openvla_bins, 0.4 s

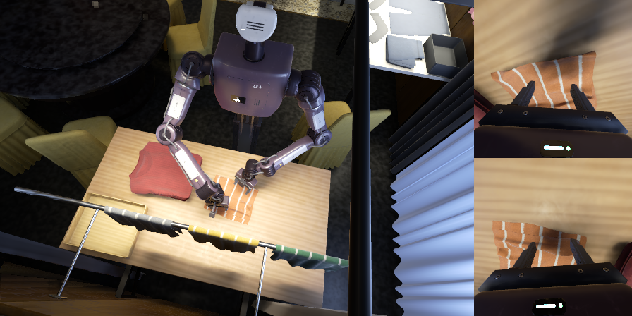R -94 257 1432, 1 49 87, -99 -9 7, 69. L 25 159 1497, -23 54 81, 75 63 -21, 72. Base. Camera 2265, 4 -45 -89

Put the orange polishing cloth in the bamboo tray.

149 140 137 143 138 154 172 118 116 142 132 114 79 175 128 128 128
